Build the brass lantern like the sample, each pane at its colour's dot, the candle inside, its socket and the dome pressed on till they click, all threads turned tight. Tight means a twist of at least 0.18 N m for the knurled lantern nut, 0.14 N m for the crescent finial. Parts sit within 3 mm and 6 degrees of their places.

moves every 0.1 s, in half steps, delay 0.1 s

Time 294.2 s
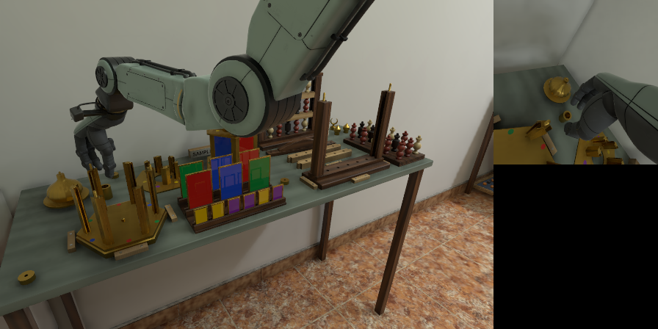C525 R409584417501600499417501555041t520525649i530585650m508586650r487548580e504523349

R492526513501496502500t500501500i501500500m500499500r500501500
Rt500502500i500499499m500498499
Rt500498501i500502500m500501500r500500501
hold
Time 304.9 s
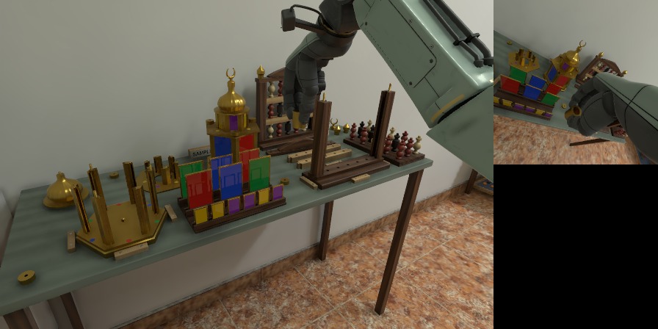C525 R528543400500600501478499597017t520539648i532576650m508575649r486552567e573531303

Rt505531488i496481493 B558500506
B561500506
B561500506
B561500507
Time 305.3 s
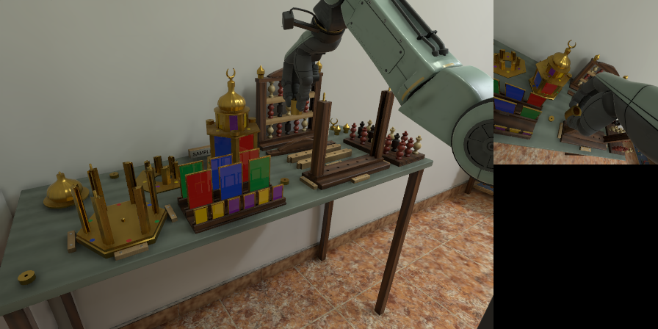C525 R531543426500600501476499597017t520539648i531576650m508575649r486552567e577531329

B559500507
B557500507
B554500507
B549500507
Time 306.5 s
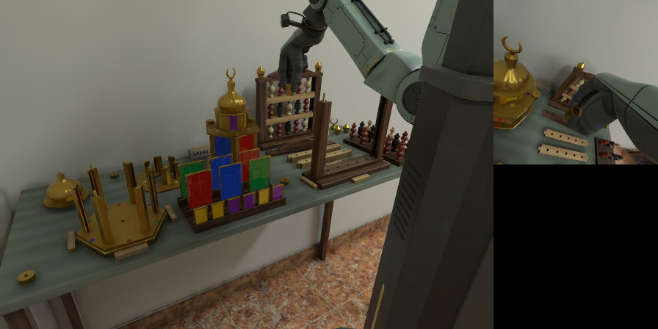C525 R534544473500600501472499596017t520539648i531576649m508575649r486552567e584531382

hold
hold
hold
hold
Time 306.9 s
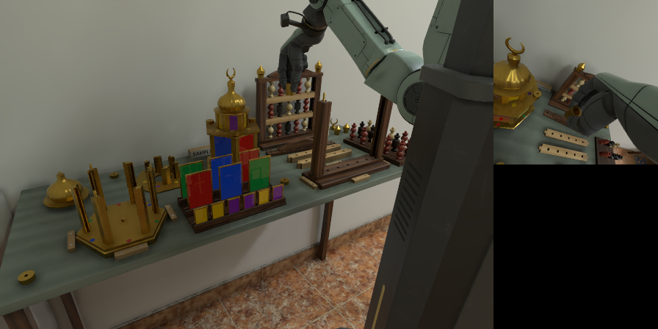C525 R533543473500600501472499596017t520539648i531576649m508575649r486552567e584531381

hold
E501500
E514495
E542484
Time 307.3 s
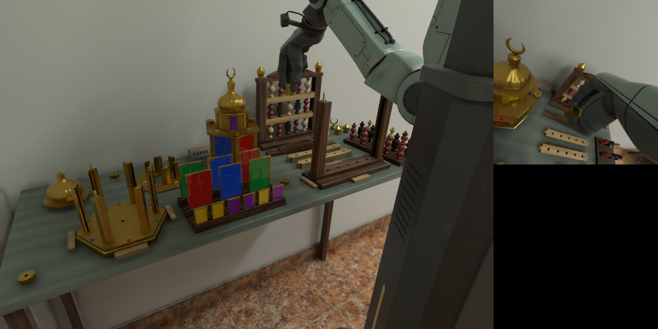C525 R533543472500600501472499596017t520539648i531576649m508575649r486552567e584531381

E574472
E599463
E606460
E593465
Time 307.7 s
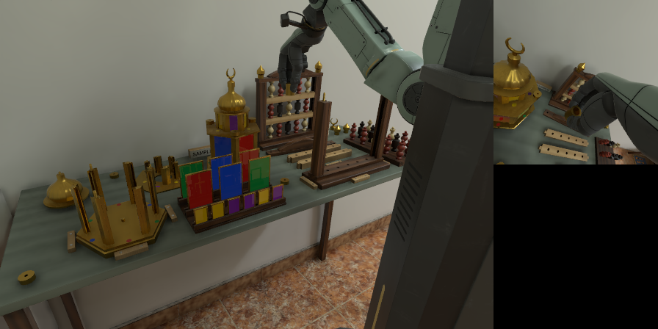C525 R533543473500600501472499596017t520539648i531576649m508575649r486552567e584531381

E563477
hold
hold
hold
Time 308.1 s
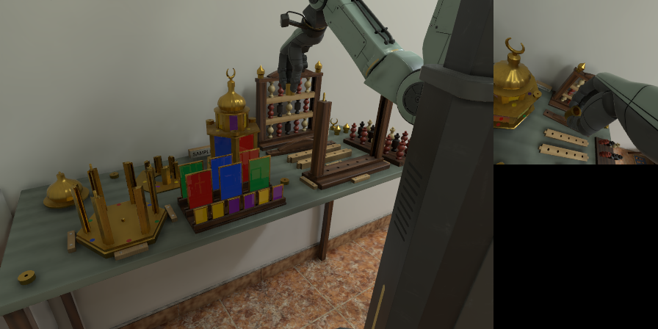C525 R533543473500600501472499596017t520539648i531576649m508575649r486552567e584531381

hold
hold
hold
R484502485
R465504470500498500500
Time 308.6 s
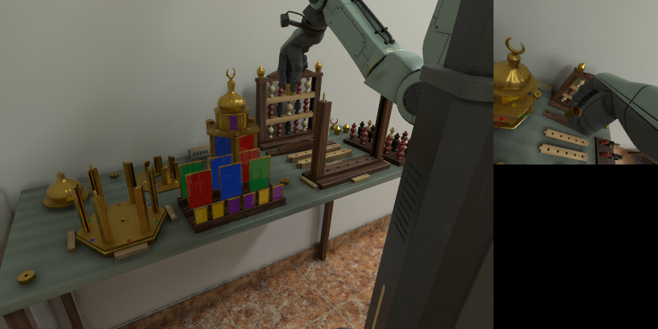C525 R533543472500600501472499596017t520539648i531576649m508575649r486552567e584531381

R447506454500496500500
R433508443500496500500
R421510432500496500500
R415512427500494500500
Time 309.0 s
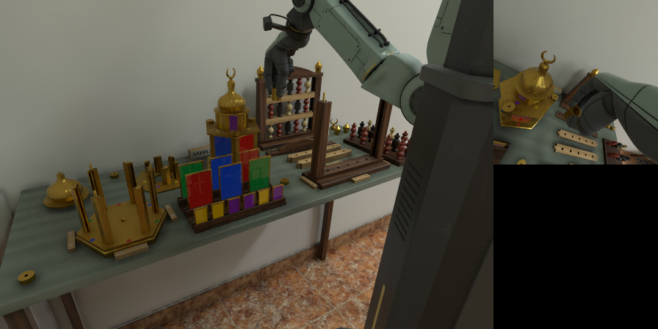C525 R520545461500600502469499595017t520539648i531576649m508575649r486552567e584531379

R412512424499494501500
R409512424499494501500
R409512424500494503500
R411512423499494501500
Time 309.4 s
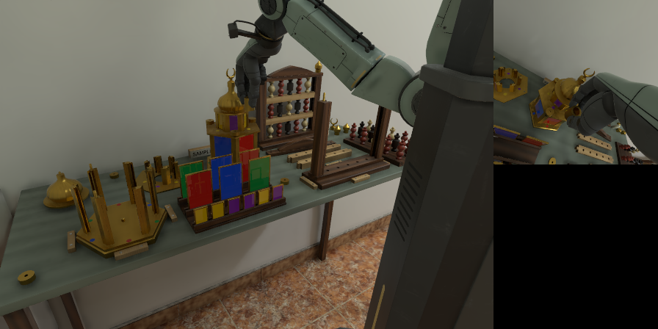C525 R500548445500600502465498594017t520539648i531576649m508575649r486552567e581531378

R411512423499494501500
R409512424499494501500
R412514424499494501500
R412514424499494501500
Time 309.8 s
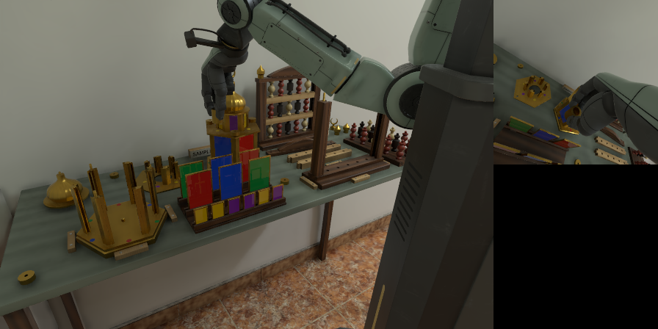C525 R480551427500600502461498592017t520539648i531576649m508575649r486552567e573530378

R412514424
R411514423499494501500
R411516423
R412516424499494501500
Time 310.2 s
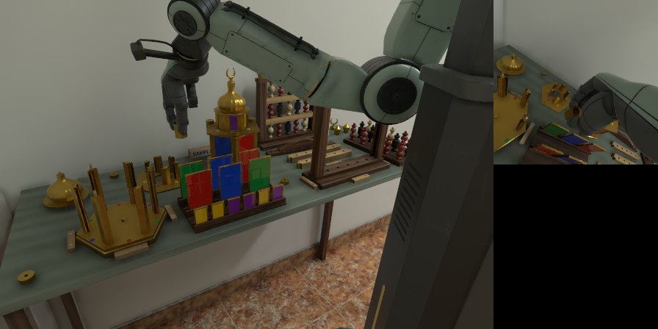C525 R461554410500600502458498591017t520539648i531576649m508575649r486552567e560527376

R411518426500494503500
R411520426500494503500
R414528426499494501500
R421540432499494501500
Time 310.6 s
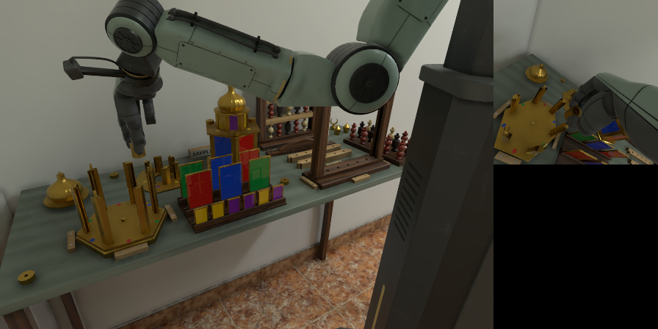C525 R441559393499600503454497589017t520539648i531576649m508575649r486552567e545521372

R450570460
R481596485
R500598500
R502584504
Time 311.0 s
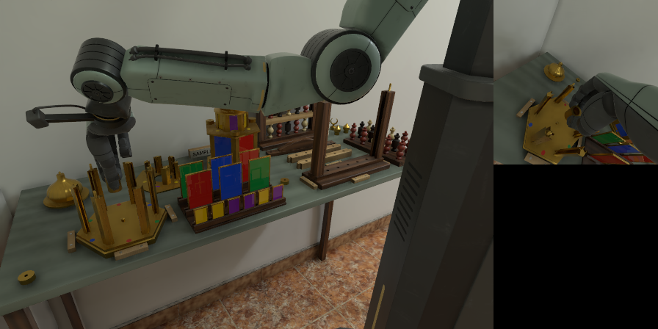C525 R431576385500600503453497588017t520539648i531576649m508575649r486552567e536516368

R502564504
R502546504
R503524503
hold
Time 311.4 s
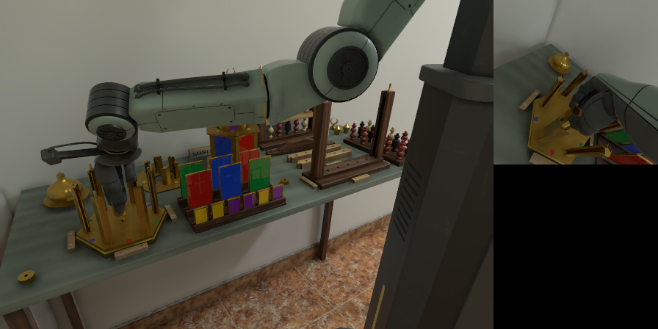C525 R432589385499600502453497588017t520539648i531576649m508575649r486552567e534516368

R501500501
hold
hold
Ri497480492
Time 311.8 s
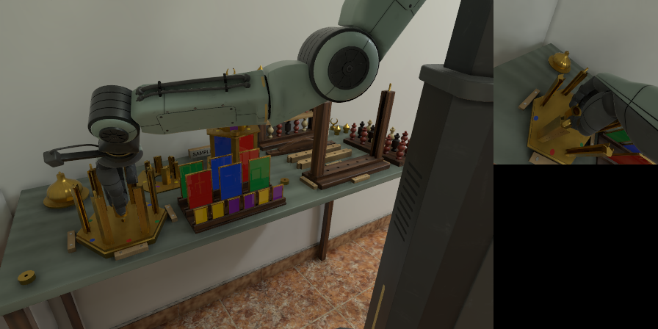C525 R432589386499600502453497588017t520539648i531576649m508575649r486552567e535516368

hold
hold
hold
R500502500
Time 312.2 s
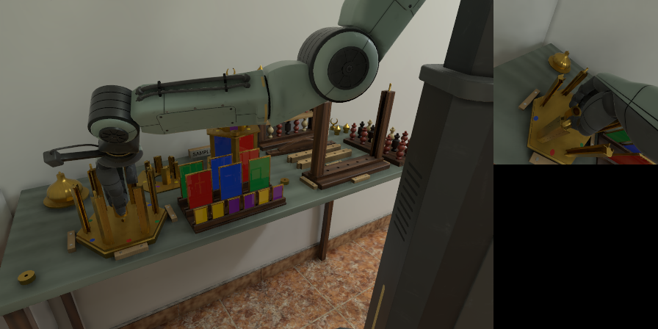C525 R432589386499600502453497588017t520538648i531575649m508574649r486552567e535516368

R501506501
R501508501500500503500
R501510501
R501510501
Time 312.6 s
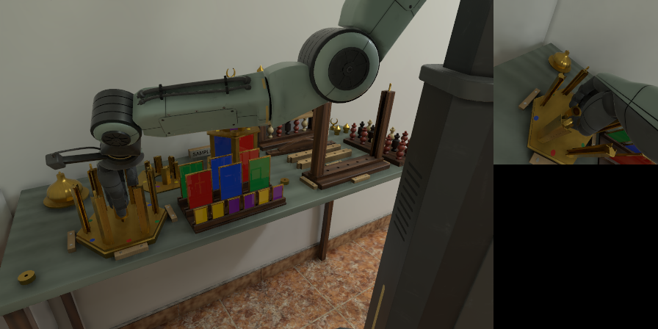C525 R432591386498600502453497588017t520538648i531575649m508574649r486552567e535516368

R500508500
R500508500
R500506500
hold
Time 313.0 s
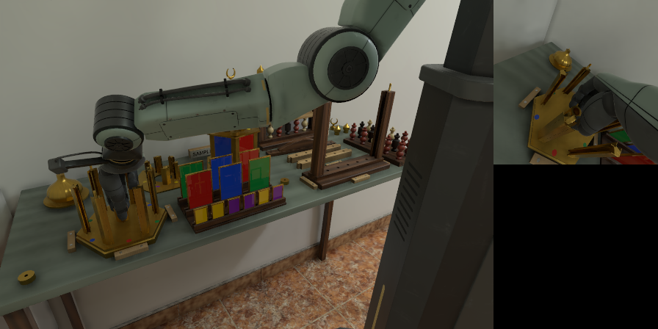C525 R432593386498600502453497588017t520538648i531575649m508574649r486552567e535516368

hold
R500506500t506536485i496479492m499483492
R500510500t506538484m499482492
R501514501i497478491
R501516501
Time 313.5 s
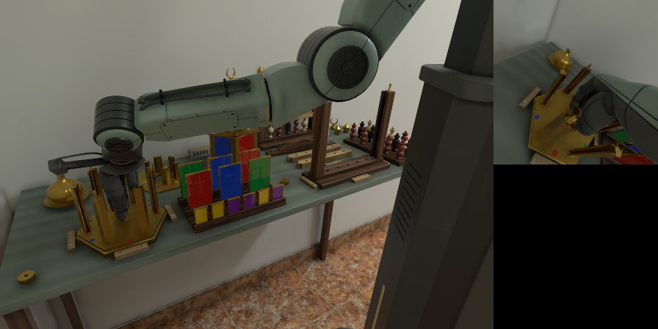C525 R432593386497600502453497588017t520538648i530575649m507574649r486552567e534515368

R501518501
R501522501
R501524501
R501520501
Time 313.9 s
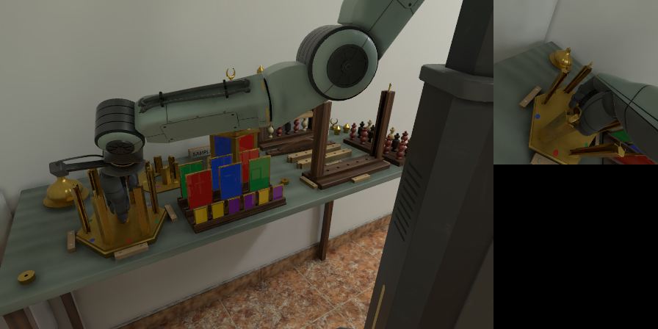C525 R432594386497600502453497588017t520538648i532574649m507574649r486552567e534515368

R503520500t505540481i496482494m500483492
hold
hold
R501514501
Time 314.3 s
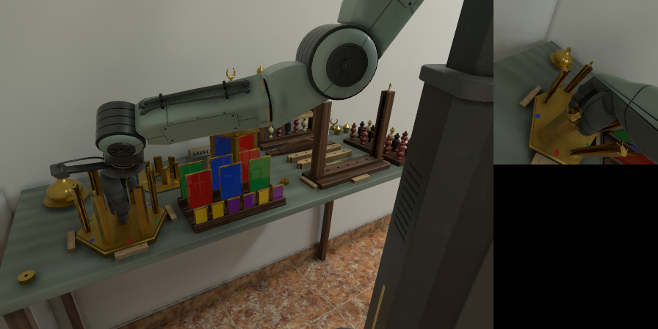C525 R432595386497600503453496588017t520539648i532575649m508574649r486552567e533515368

R501510501t503530488i497486495m499487494
R500506503t501511497i499495498m500495498
R501504501t500499500i500500499m501500500
R501502501i500501500m500501500
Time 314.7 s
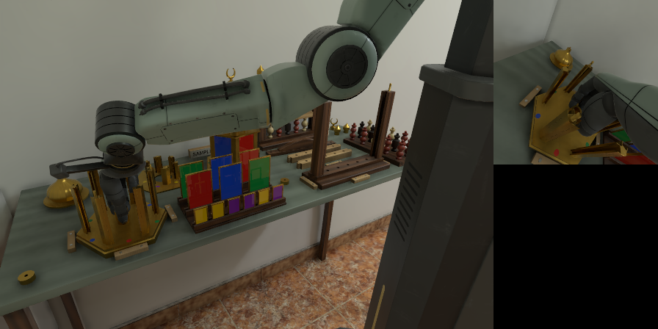C525 R432594386497600503453496588018t520538648i531575649m507575649r486552567e534515368

R501500501t500500499
Rt500500499i500501501m500501500
R500496500t500498500i500502500m500503500
R500476500t500493500i500507500m500508500r500498503
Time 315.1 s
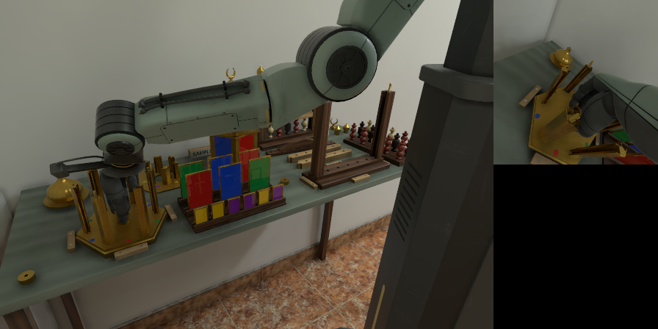C525 R432594386498600502453497588022t520536648i532577650m508576649r486552567e534515368

R500450500t500492501i499506500r500497507
R503426500t500495501m500504501r500497508
R500408500t500501501i499498500m501499501r500499509
R499392499t500504500i500496500m501497500
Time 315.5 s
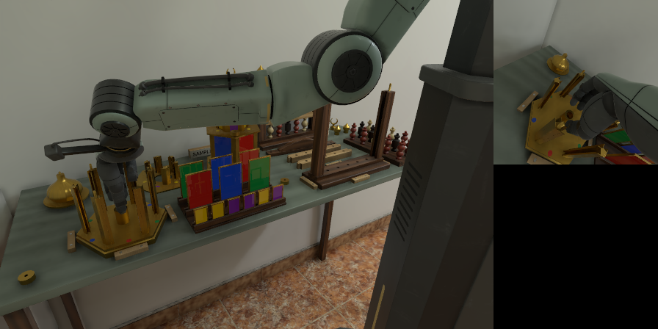C525 R432584386497600502453497588036t520528648i531583650m508584649r487549574e537517368

R506390503t500505500i500499500m500499500
R541422524t501517496i499493499m499493498r500500499
R577462549t500501500i500499500m500498500r500500501
R599486561501502499500t500508498i499495499m500495499r500500499
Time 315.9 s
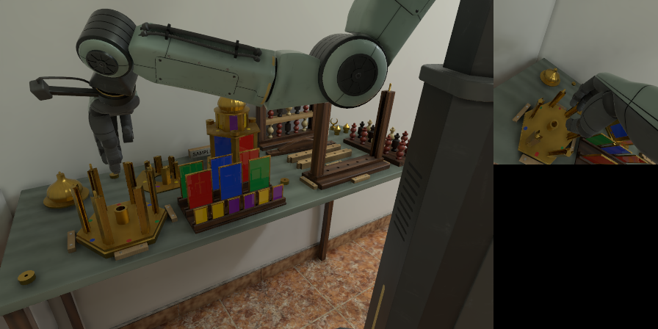C525 R435563388497600502453497588025t520536648i531580650m508581649r487549579e540519369

R605496567501506499500t499492502i500502501m500502501r500500501
R603504568500510497500
R603508568500512497500m500502501
R602508570500512497500
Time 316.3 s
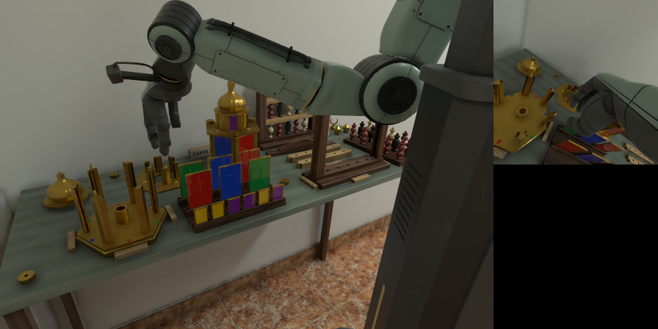C525 R457561402497600502456497590024t519535648i530578650m508579649r487549579e559527374

R603508571500512497500
R603508571500512500500
R602508572500514500500
R601508574501514499500
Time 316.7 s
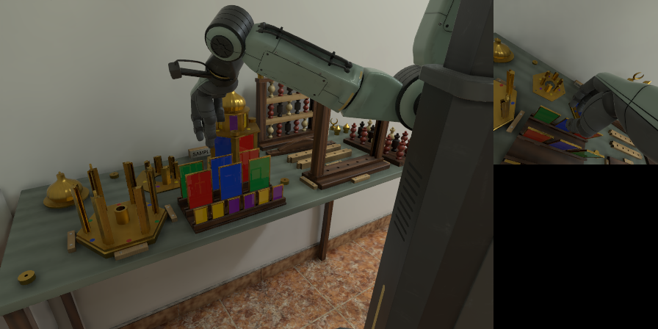C525 R480563417498600502464498593027t519533649i530579650m508580650r487549579e577531375

R598510574500512497500
R595510574500512497500
R596510575501512499500
R598510577501512499500
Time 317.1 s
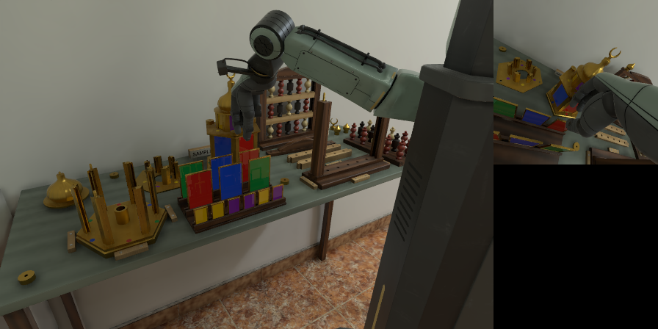C525 R502564434498600501473499596027t519533649i530579650m508580650r487549579e591531372

R595510577501514499500
R592510577503514497500
R588512579503512497500
R587512580501512499500
